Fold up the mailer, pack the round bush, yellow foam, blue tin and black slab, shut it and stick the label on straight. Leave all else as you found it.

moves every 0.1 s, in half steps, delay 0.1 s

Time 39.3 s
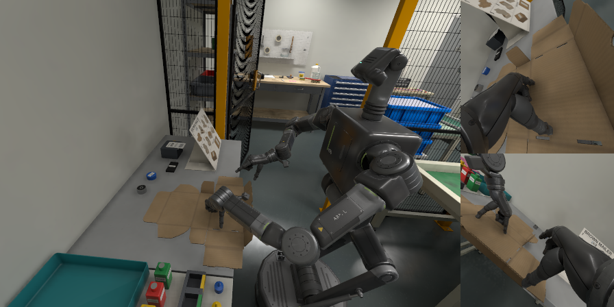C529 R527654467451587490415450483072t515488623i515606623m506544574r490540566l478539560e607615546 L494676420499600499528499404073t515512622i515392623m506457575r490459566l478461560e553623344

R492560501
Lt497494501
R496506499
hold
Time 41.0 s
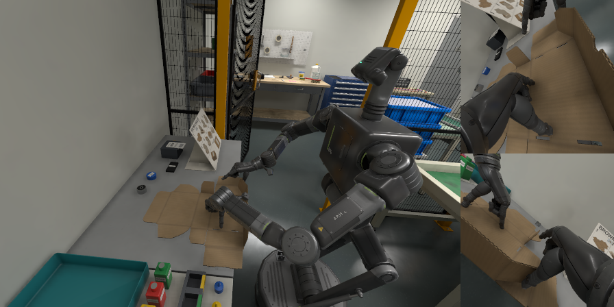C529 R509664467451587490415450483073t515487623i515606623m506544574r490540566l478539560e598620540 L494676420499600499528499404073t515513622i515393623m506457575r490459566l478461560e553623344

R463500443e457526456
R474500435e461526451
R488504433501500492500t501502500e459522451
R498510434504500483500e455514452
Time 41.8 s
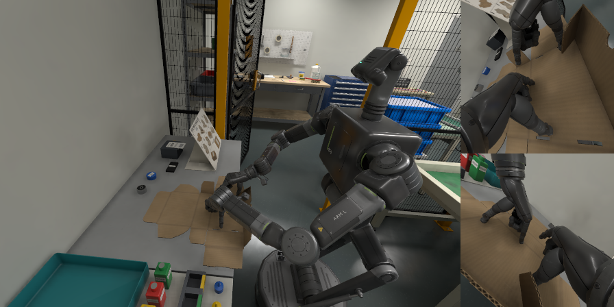C529 R504667445465593493408464482071t514489623i515606623m506544574r490540566l478539560e580627523 L493676420500600499528499404073t515513622i515393623m506457575r490459566l478461560e553623344

R524480482499500494500 Li503496498
R494454499499500504500
R475434508498500512500t502499499e485478510
R473430510498500514500e486476514
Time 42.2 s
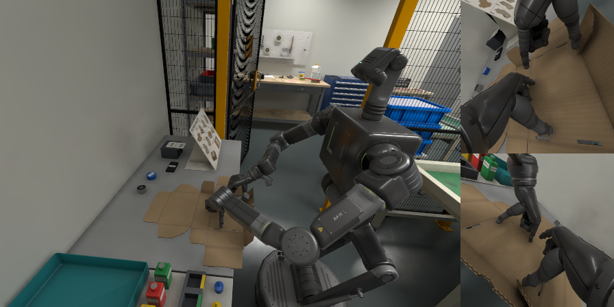C529 R509664441471595494406470481070t515490623i515606623m506544574r490540566l478539560e579627521 L494676420499600499528499404073t515513622i516392623m506457575r490459566l478461560e553623344

R491420507495500519500t501500500e496482515
R505414505495502523500t499498500e505488518
R510436501497500519500t499499501 Li502497498
Rt499499500
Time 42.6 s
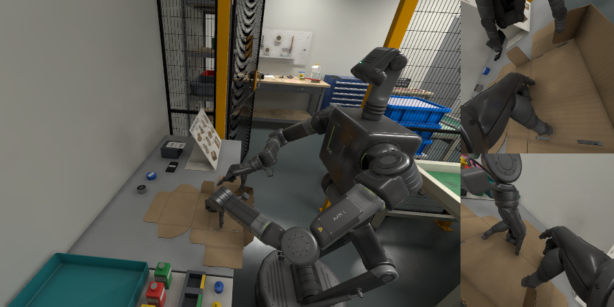C529 R507647442457590491412456483071t516489623i515606623m506544574r490540566l478539560e578623525 L494676420500600499528499404073t515513622i516392623m506457575r490459566l478461560e553623344

R498498500498500502500
hold
hold
hold
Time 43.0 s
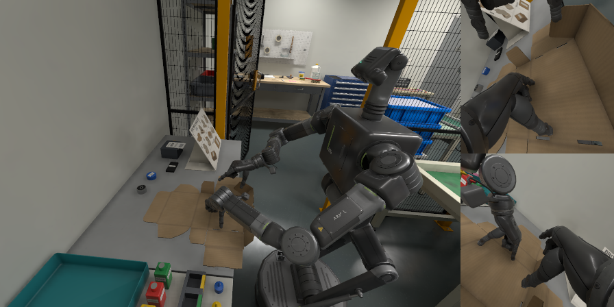C529 R507645442455589491413454483071t516488623i515606623m506544574r490540566l478539560e578623525 L494676420500600499528499404073t515513622i515392623m506457575r490459566l478461560e553623344

hold
hold
hold
hold
hold
hold
hold
hold
hold
Li502497498
hold
hold
Li502497498
Li502497498
Li502497498
Li502498498
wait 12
L506520497t497493502i502498499
L506494497t499485503i500506502
L505462495502500500500t500482501i500513502
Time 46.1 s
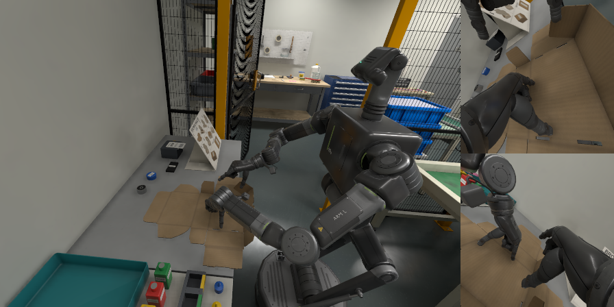C529 R507645442455589491413454483071t515488623i515606623m506544574r490540566l478539560e578623525 L494676421500600499527499404073t515513622i515393623m506457575r490459566l478461560e553623344

L502438488502492500500t501482496
L499428478502480500500t501489490i500511500
L497434466500468500500t501489484i500511491
R504498499502498500500 L496442460500462500500t501490487i500513485
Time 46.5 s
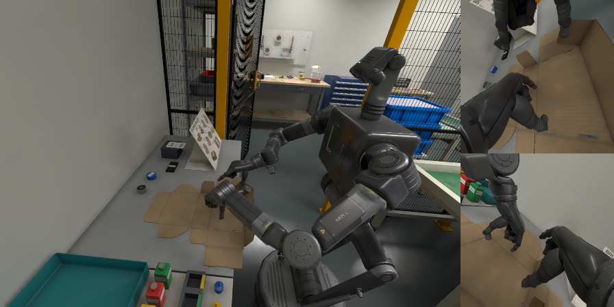C529 R507645442455589491413454483071t515488623i515606623m506544574r490540566l478539560e578623525 L494664417500600500538500408040t516489615i515412624m506457575r490459566l478461560e553620337

R498506500505486493500 L494446456500460500500t500495492i501511484
R492512501510474486500 L494448458500458500500t500497497i501508490
R488516504514466482500 L490456461500458498500t501497499i501503496
R490516501513462480500 L485468464500458498500t500498500i500499500e501486480
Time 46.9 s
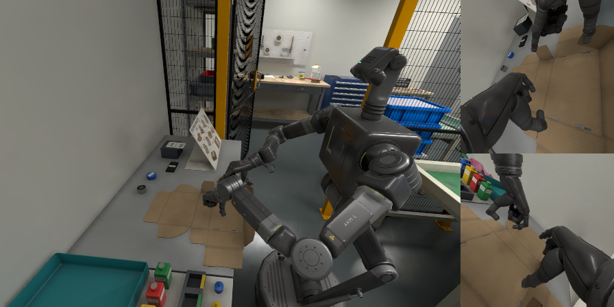C529 R506647442462592490413461472071t515488623i515606623m506544574r490540566l478539560e577620527 L492655410500600500559500419028t516483607i516424608m506457575r490459566l478461560e555618332

R490516501511462480500 L479484467497458496500t501490498i501507498m500500498r500500499l501500499
R490516501511464480500 L474496471495460495500t500499500i500502500m500499500r501500500l501500500
R488516502511464480500 L470502474495460493500t500496499i501506498m500500499r500500499l500500499
R488516502513462480500 L468502472497458492500t500504501i500498501m500500501r500500501l500500501
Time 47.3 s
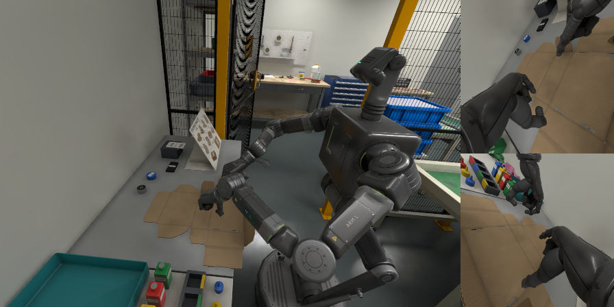C529 R504651442477597491418475448071t515488623i515606623m506544574r490540566l478539560e572611530 L488653403503600499579496439020t517477606i517428607m506456574r490459566l479461559e555616329

R490516501513462480500 L470502472497458494500
R490516501512464482500 L470502472495458495500
R490516499512464482500 L470502472495460495500
R490522499512464482500 L470502474495460495500l500500499
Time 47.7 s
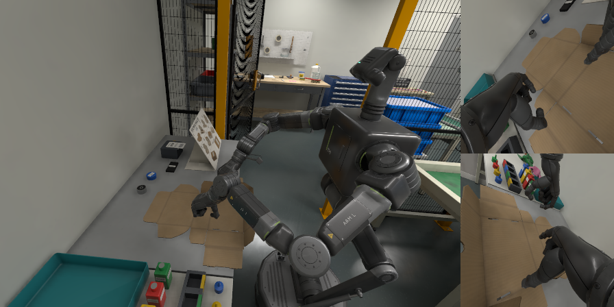C529 R502655443491599495432490428071t515488623i515606623m506544574r490540566l478539560e566601529 L481653398509600498593491463024t517480607i517426608m506457574r490459566l479461560e553616332

R486540498510462486500 L470504474497460494500
R482564499507462491500 L470506474497458492500
R482576499501466496500 L473518478497460492500
R485576496500474498500 L477534481499460490500
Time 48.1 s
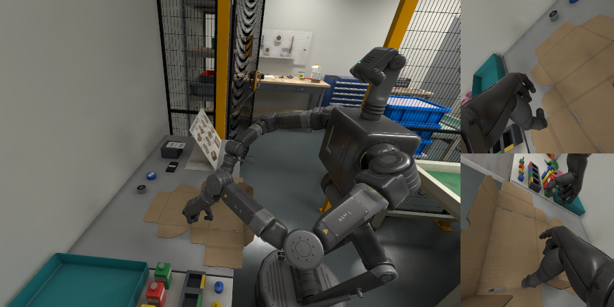C529 R498666443501600500454500411071t515488623i515606623m506544574r490540566l478539560e559602521 L475655392515599500599485494024t517480607i517426608m506457574r490459566l478461559e550615338

R492562497e494530471 L484546486499460490500
R497550494500494502500 L486552486501458490500
R502538498 L486554488501460490500
R504530497 L486550488501462490500
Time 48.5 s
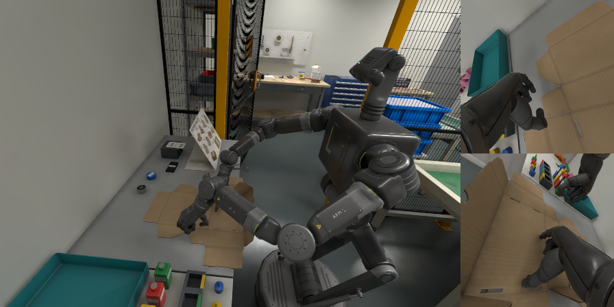C529 R497676442500600499460500409073t516487622i515605624m506544574r490540566l478539560e558606516 L472665390521598505595478520024t517480607i517426608m506457574r490459566l478461559e549618345

R506528499 L489532494499476494500
R506528501 L493514497
hold
Rt499503501 L498500498500500500500
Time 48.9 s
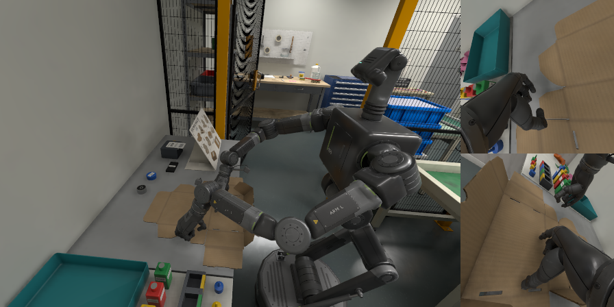C529 R497676442499600499460499408073t515486622i515604624m506544574r490540566l478539560e558607516 L471669389523597507592476530024t517480607i517426608m506457574r490459566l478461559e548618349

hold
Rt500504501i501502499
Rt500505501i501503499
hold
Rt500506501i501501499
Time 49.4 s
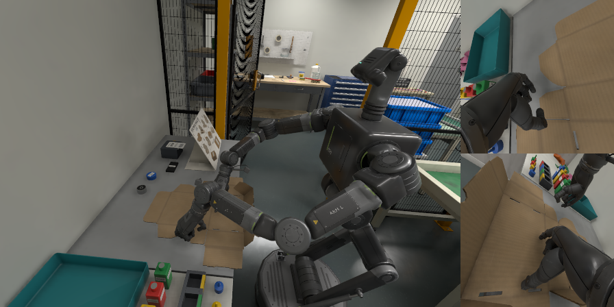C529 R497676442500600499459499409073t515486622i515605624m506544574r490540566l478539560e558607516 L471669389523597507592476530024t517480607i517426608m506457574r490459566l478461559e548618349

Rt500507501i501499500
Rt499506501i501498501
R506528501i501495502
Ri501493502
Ri501492502
Ri501491503 L500514500
